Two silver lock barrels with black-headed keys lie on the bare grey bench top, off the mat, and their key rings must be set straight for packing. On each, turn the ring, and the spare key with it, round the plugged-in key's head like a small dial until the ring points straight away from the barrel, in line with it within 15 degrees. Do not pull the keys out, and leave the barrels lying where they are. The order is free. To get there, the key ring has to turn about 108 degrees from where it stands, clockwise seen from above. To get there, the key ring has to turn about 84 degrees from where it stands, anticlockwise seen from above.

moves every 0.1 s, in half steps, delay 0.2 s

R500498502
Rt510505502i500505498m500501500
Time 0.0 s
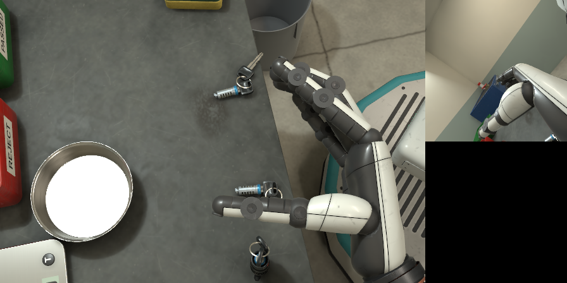C570 R506642299409492540541490591136t521485675i530648677m506649678r482650673l460647646e595592312

R502500502t552537501i502521490m500513498r500506498l500501499
Rt581580481i505540476m500532493r498517494l496506496
Rt568614452i507547466m500548483r495541479l491514490
Rt511619434i506533473m501549472r494540477l485526478
Rt472583450m501526482r495532476l487523479
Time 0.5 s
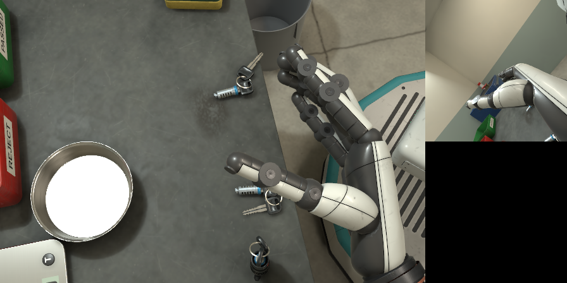C570 R506642299409492540541490591111t595542667i533676663m505675674r481663668l459647646e595592312

Rt473536480i501507492m500514487r498513488l492513486
Rt488508497i499503497m500503497
Rt498487510i490472521m499473517r500486512l499500500
Rt489468517i487422536m499396525r503427530l503468517
Rt475450514i490388527m502360477r508371498l515411510
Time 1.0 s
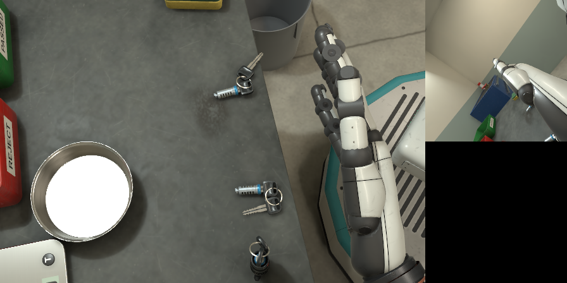C570 R506642299409492540541490591039t584643609i536695648m506713650r475702642l445668628e595592312

Rt458440498i497411505m504393435r510381440l521394467
Rt461451489m504458439r507438429l516430441
Rt477473491l510479455
Rt487490494i500501500m500499493r501498489l504498484
Rt490497496i500502500m500500497r500501494l501500493
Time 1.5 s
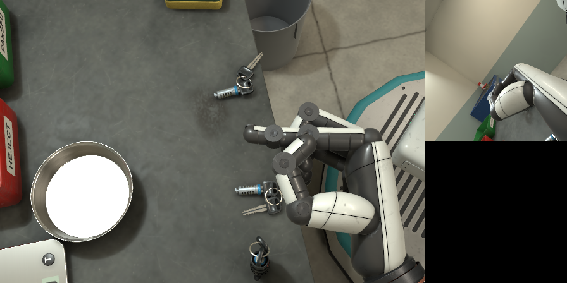C570 R506642299409491540541490591000t543570621i525565676m509562610r486557603l466555596e595593312

R502502511499500496500t497499497l500501495
R509508522498500488500t499500498
R515516535497500479500t499502497i499502501r500500499
R517524545496500473500
R518530551495500467500
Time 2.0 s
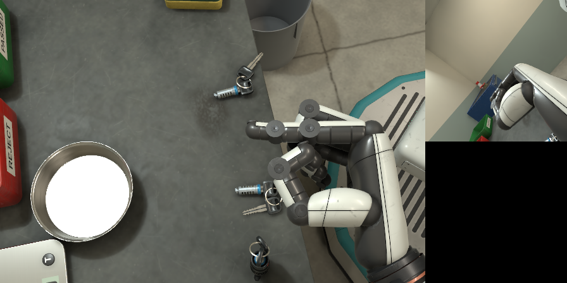C570 R507644302409497540540488591000t531561616i525565676m509562606r486558594l468555585e596591314

R520534552495500465500
R520536552495500465500
R518538551496500463500
R516540551496502463500
R516540551494502463500
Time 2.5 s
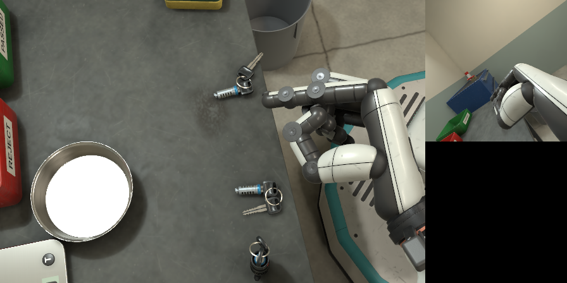C570 R512655315412526540535480591000t530563614i524568677m509562605r486557594l468555585e604587327

R515542549494500463500
R515542547496500463500
R513546545496502463500
R512548542495502465500
R509550536495500465500
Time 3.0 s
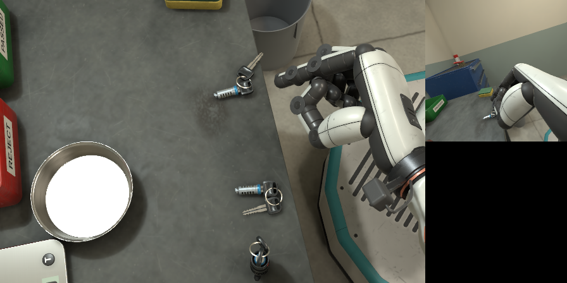C570 R517669328426556538527473592000t530563614i524568677m509562605r486557594l468555585e611585338

R507552530495500467500
R504546523496500471500
R503536519498500477500
R502520511498500486500
R501508504
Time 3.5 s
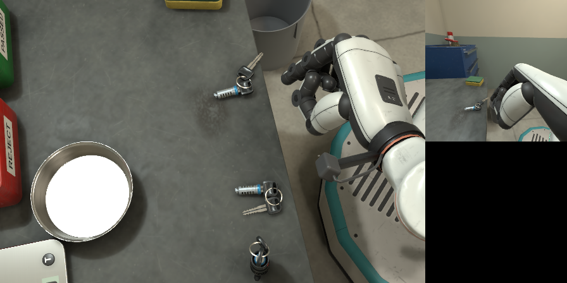C570 R520684336446576536519469593000t530563614i524568677m509562605r486557594l468555585e612585340

hold
hold
R502498502
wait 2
R501498504
hold
R502498502
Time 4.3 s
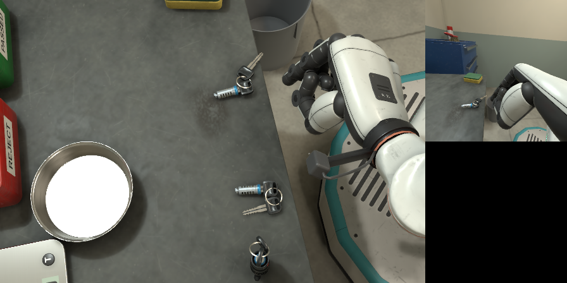C570 R520686337449578536518469593000t530563614i524568677m509562605r486557594l468555585e611585339

hold
hold
R485502508
R465506515
R448508522
R435512526
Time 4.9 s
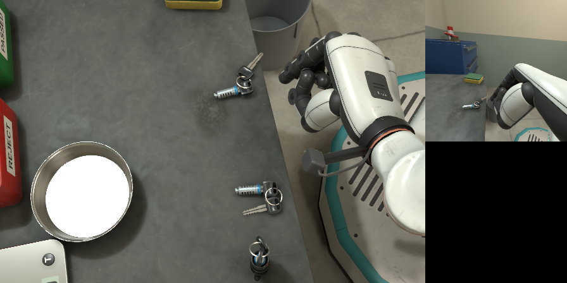C570 R518686338449578536518469593000t530563614i524568677m509562605r486557594l468555585e611585339

R424516531
R420520534
R433528528
R457536517
R480534509
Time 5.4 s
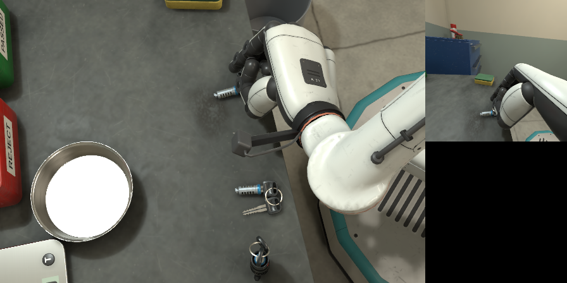C570 R498691346450579536518469593000t530563614i524568677m509562605r486557594l468555585e599587333

R495530505
hold
R502504500
hold
hold
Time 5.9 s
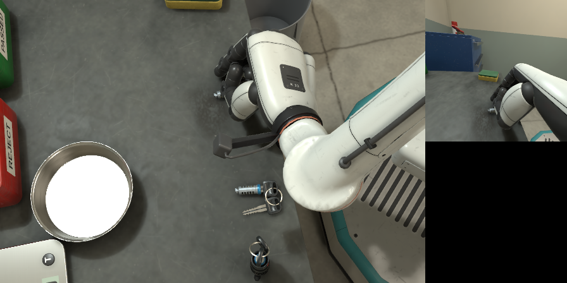C570 R494698347449578536518469593000t530563614i524568677m509562605r486557594l468555585e591589329

hold
hold
hold
R500498500
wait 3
R502502500
R502506500
R502508502
R500508502
R500508502
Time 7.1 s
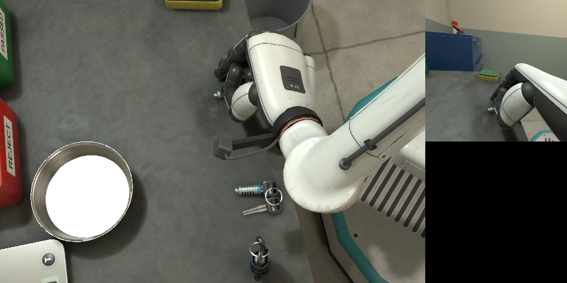C570 R494699347449579536518469593000t530563614i524568677m509562605r486557594l468555585e591589329

R502498500i500499500
hold
Ri500499500
R500500502
hold
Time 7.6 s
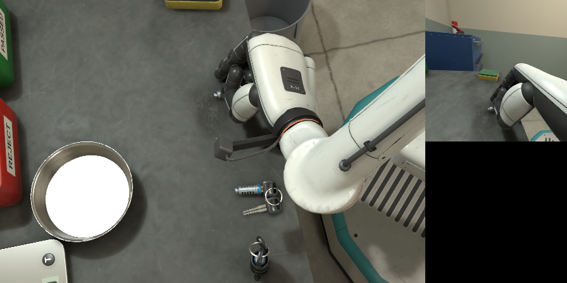C570 R494699347449579536518469593000t530563614i525567676m509562605r486557594l468555585e590589329

hold
R508498499
R516496499
R520496503i500501500
R517498509
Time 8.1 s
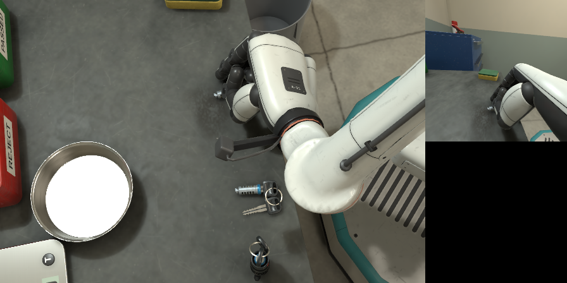C570 R495699347449579536518469593000t530563614i524567677m509562605r486557594l468555585e591589329

R517500511
R516500513
R518498513
R518498513
R519500511
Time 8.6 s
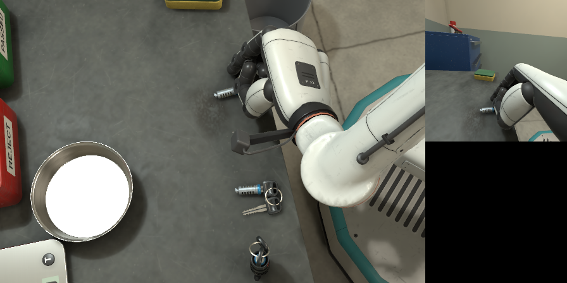C570 R500699349449578536518469593000t530563614i525568677m509562605r486557594l468555585e594588331

R519500509
R521498505
R522498503
R522500503
R520500501
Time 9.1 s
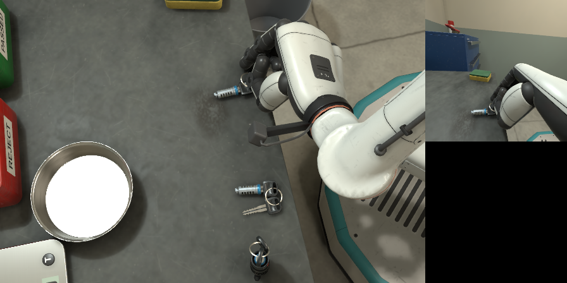C570 R505699351449578536518469593000t530563614i525568677m509562605r486557594l468555585e598587333

R521500497
R521500495i499504502
R517498493
R515498492i500499500
R511500496
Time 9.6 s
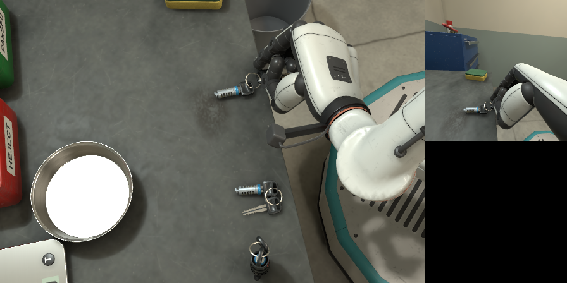C570 R510699350449578536518469593000t530563614i524571678m509562605r486557594l468555585e601586334

Ri500499500
Ri500498499
hold
hold
hold
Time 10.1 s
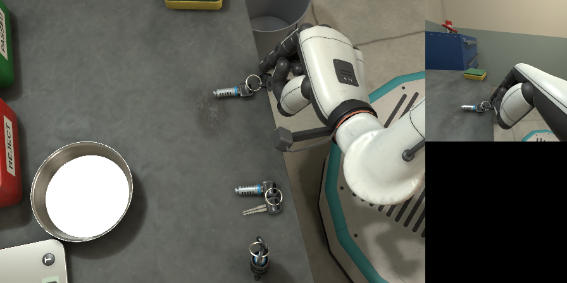C570 R512699349449578536518469593000t530563614i525567676m509562605r486557594l468555585e602586334

hold
R504498499
R509498495
R511500492
R511500492
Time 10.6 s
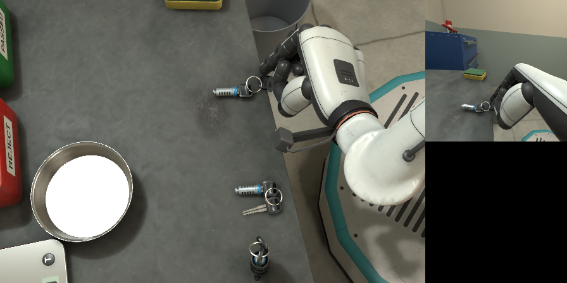C570 R512699349449578536518469593000t530562614i525565676m509562605r486557594l468555585e602586334

R509500491
R507500493
R505500495
R502498498
hold
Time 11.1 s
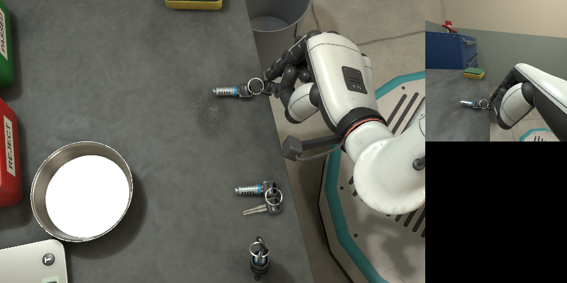C570 R515699346449578536518469593000t530562614i525565676m509562605r486557594l468555585e603586334

hold
R506502501
R510504502
R511502498
R511500496
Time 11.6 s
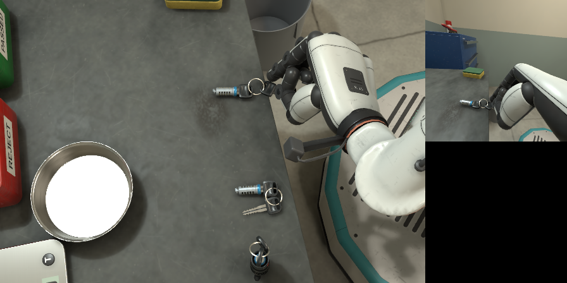C570 R515699346449579536518469593000t530562614i525565676m509562605r486557594l468555585e603586334

R509500493
R507500491
R506500491
R506500491
R504500490
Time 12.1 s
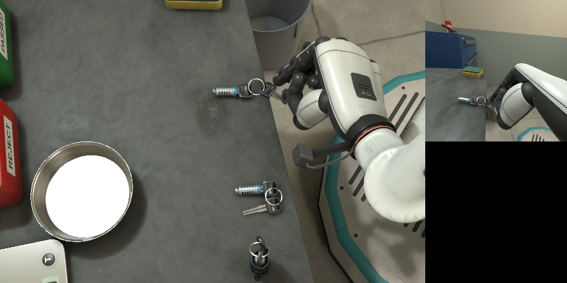C570 R518699344449578536518469593000t530562614i525565676m509562605r486557594l468555585e604586334

R504500488
R504500490
R503498492
R501498496
hold
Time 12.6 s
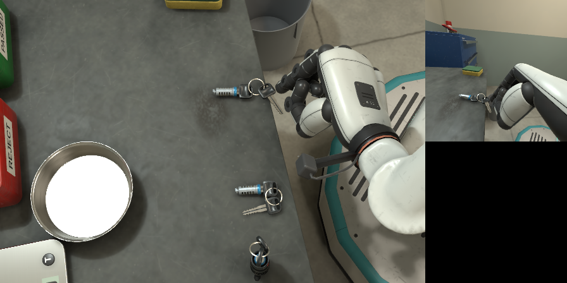C570 R518700341449578536518469593000t530562614i525565676m509562605r486557594l468555585e603586333

hold
hold
hold
R502498511
R503498521
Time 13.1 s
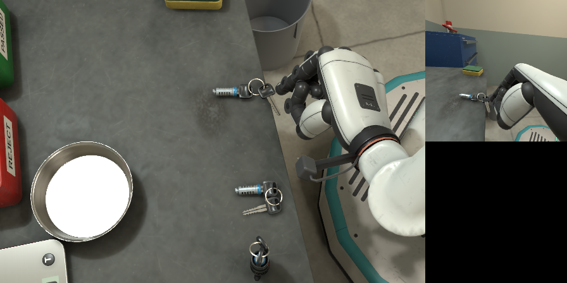C570 R518700340449578536518469593000t530562614i525565676m509562605r486557594l468555585e603586332

R498498524
R492498523
R486498522
R485498520
R480498513
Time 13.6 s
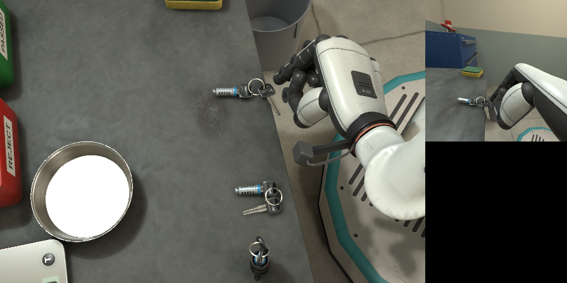C570 R517699346449579536518469593000t530562614i525565676m509562605r486557594l468555585e604586334

R479498507
R486498496
R496500489
R504500488500500500500
R507500493
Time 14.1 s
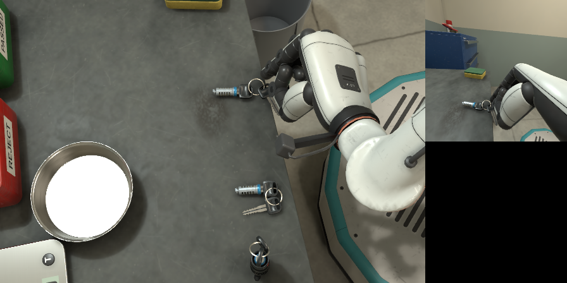C570 R512699347450579536518469593000t530562614i525565676m509562605r486557594l468555585e602586334

R507500493
R505500493
R505500493
R505500493
R506498491
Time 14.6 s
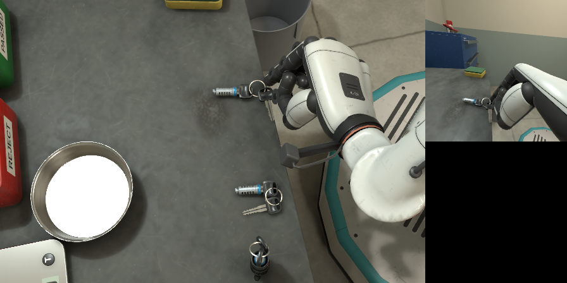C570 R514700344450579536518469593000t530562614i525565676m509562605r486557594l468555585e601587333

R505498493
R503500496
hold
hold
hold
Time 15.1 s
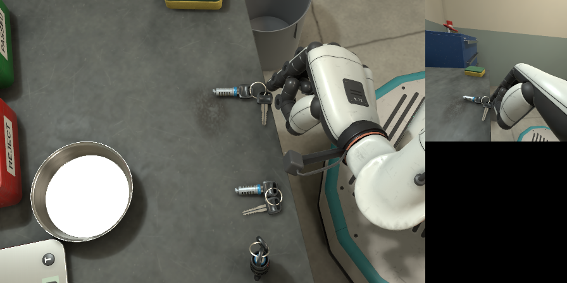C570 R515700342450579536518469593000t530562614i525565676m509562605r486557594l468555585e601587332

R499484508
R498470512500498500500
R501460508505490497500
R500458498509480493500
R497468483513474494500
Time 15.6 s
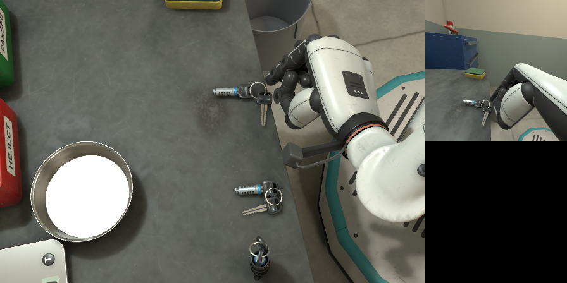C570 R514696344450579535516469594000t530562614i525565676m509562605r486557594l468555585e604586334

R493480470515470494500
R488492462515470492500
R486498461513470492500
R486500461513468492500
R488500462513468492500
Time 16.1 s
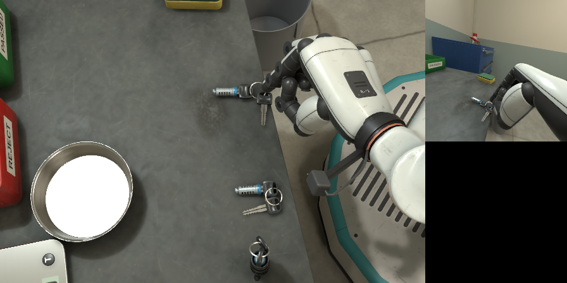C570 R512690336447579531490457590000t530562614i525565676m509562605r486557594l468555585e611585339

R486500459513470492500
R486500461513470492500
R486500461511470494500
R486498463511470494500
R486498461513468492500
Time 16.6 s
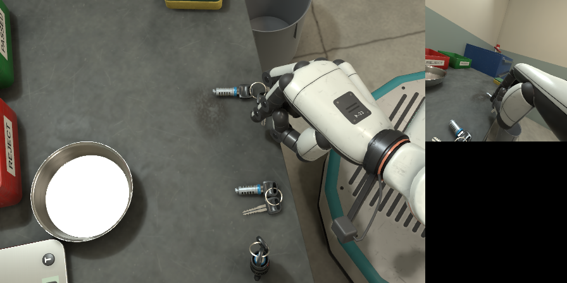C570 R508690325446579527461448576000t530562614i525565676m509562605r486557594l468555585e611585339

R486498461513468492500
R486500461511468492500
R488500464511470492500
R487500466511472494500
R489498470509476495500
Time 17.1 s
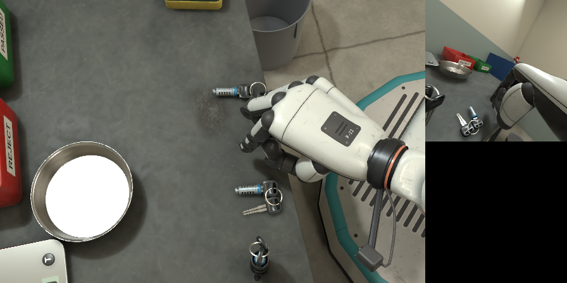C570 R503690314445581521438444555000t530562614i525565676m509562605r486557594l468555585e612585340

R494498485505486497500
hold
hold
hold
hold
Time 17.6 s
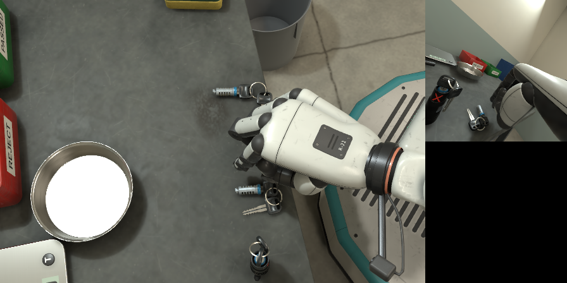C570 R501690308446582518429443541000t530562614i525565676m509562605r486557594l468555585e614585341

R496500487
R489500470
R483504453
R480510446
R485526455
R492538472
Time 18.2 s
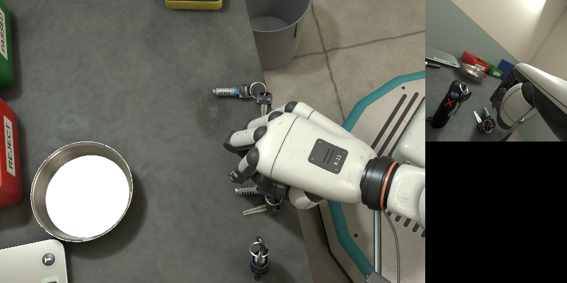C570 R499691302445582518429443542000t530562614i525565676m509562605r486557594l468555585e609585337

R498538488
R500526498
R502514502
hold
hold
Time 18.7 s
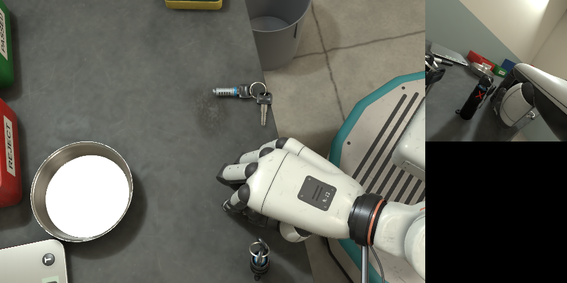C570 R496699295445582518429443542000t530562614i525565676m509562605r486557594l468555585e601588326

R508500503i499503501
R516498503i499504501
R522498503i499504501
R522498503
R522500503i499505502
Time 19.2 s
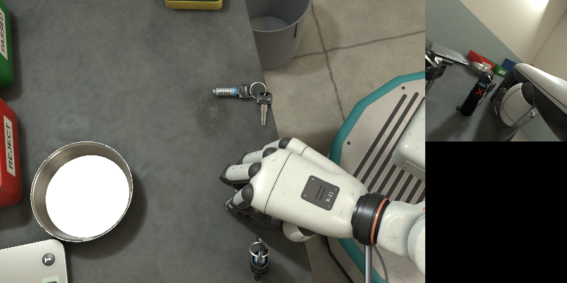C570 R498699295445582518429443541000t530563614i525567676m509562605r486557594l468555585e602587327

R520500501
R520500501
R520498501i500499500
R522498501i500497499
R520500501
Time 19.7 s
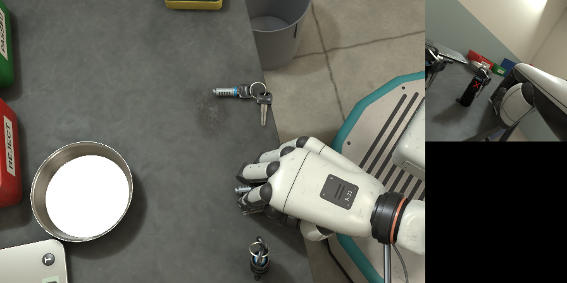C570 R504699295445582518429443542000t530563614i524571678m509562605r486557594l468555585e604587328

R519500497i500499500
R519500493
R519500493
R519500495
R520500499
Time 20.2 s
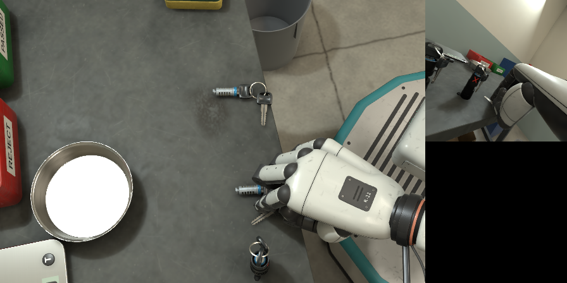C570 R509699294445582518429443542000t530563614i524568677m509562605r486557594l468555585e606586329

R520500499i500499500
R520500501
R519500505
R519500507
R515500506
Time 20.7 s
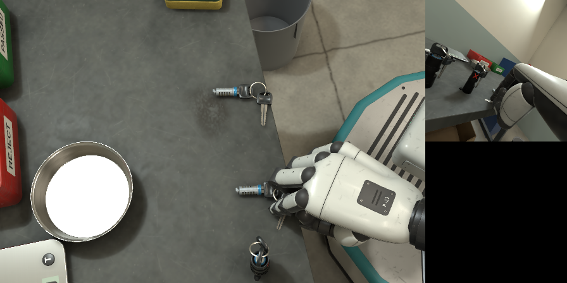C570 R515699293445582518429443541000t530563614i524568677m509562605r486557594l468555585e607586330

R509500506
Ri500501500
hold
hold
Ri499503501
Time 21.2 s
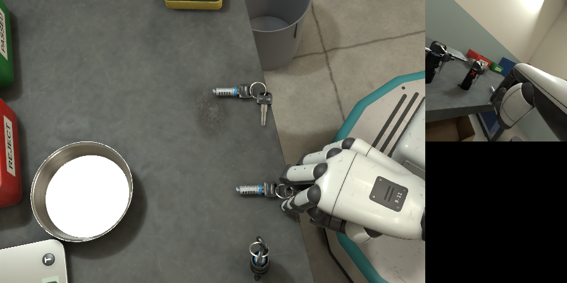C570 R518699294445582518429443541000t530563614i525567676m509562605r486557594l468555585e609586332

R500492500
R496478499i499503501
R496460499
R502444500i500501500
R512432502i500499500
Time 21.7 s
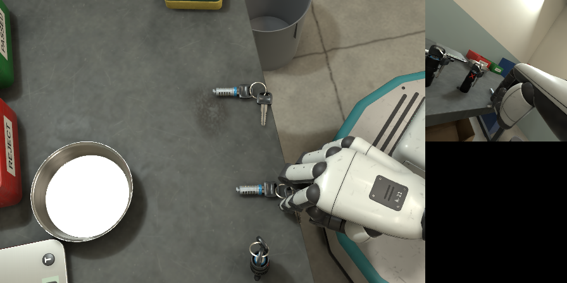C570 R517696294445582518429443541000t530563614i524569677m509562605r486557594l468555585e610586333

R520422499
R523422498
R517432497
R511444498
R506454499
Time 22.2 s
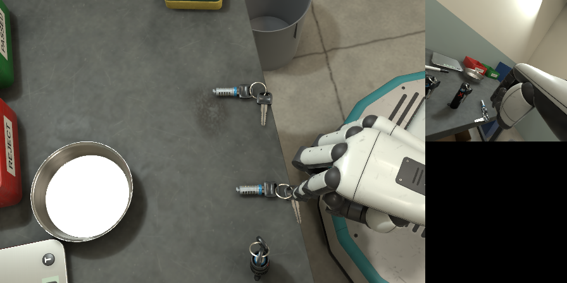C570 R521677293445582518429443541000t530563614i524568677m509562605r486557594l468555585e618585349

R504470503
R502486502
hold
hold
hold
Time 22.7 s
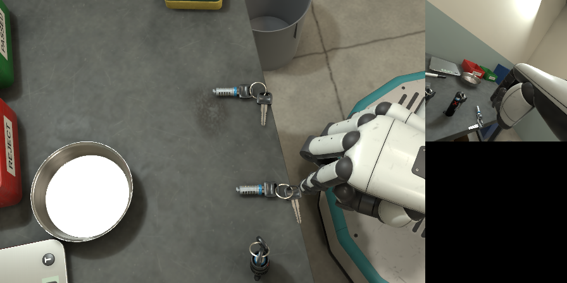C570 R523669293446582518429443541000t530563614i524568677m509562605r486557594l468555585e620586356

Rt500500503i500504501m500500501
Rt499499521i498524505m499501516r500498507l501499501
Rt495477552i500551506m498515545r499503537l502496520
Rt492437557i503563501m497556565r497531568l499514554
Rt493429535i504545496m498575551r495579566l492560565
Rt497449508i506529494m499559522r498579537l491590536
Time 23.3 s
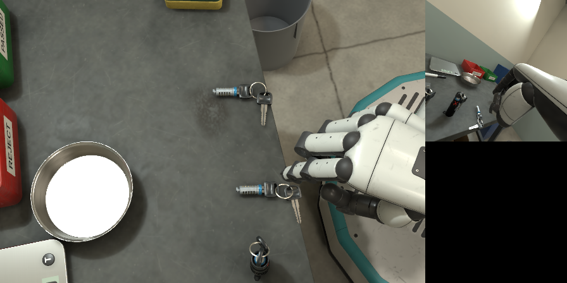C570 R523669293445582518429443541016t527551656i523608683m507569641r486556621l470551599e620586356

Rt499478497i504516496m500529502r500550508l494572503
Rm500515499r501520498l499530493
Rr500512498l500510495
hold
hold
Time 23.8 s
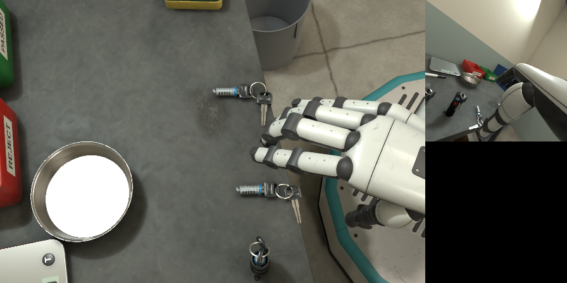C570 R523669293445582518429443541136t521485675i530648677m505646678r482644673l461643648e620586356

hold
hold
hold
hold
hold
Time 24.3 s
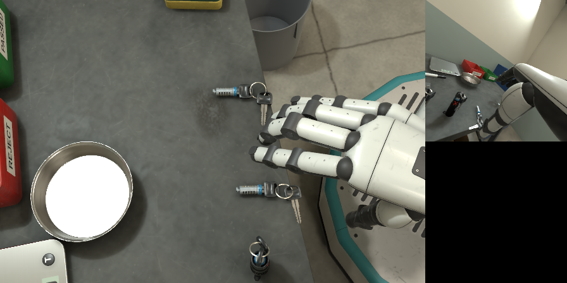C570 R523669293445582518429443541136t521485675i530648677m505649678r482650673l460647646e620586356

hold
hold
hold
hold
hold
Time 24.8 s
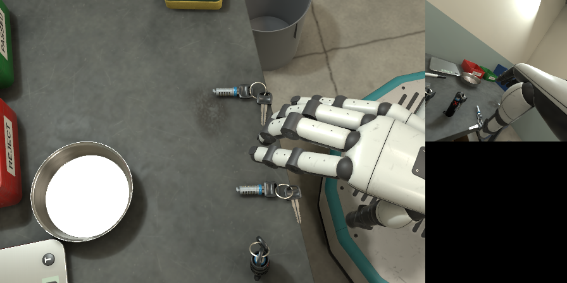C570 R523669293445582518429443541136t521485675i530648677m505649678r482650673l460647646e620586356

done
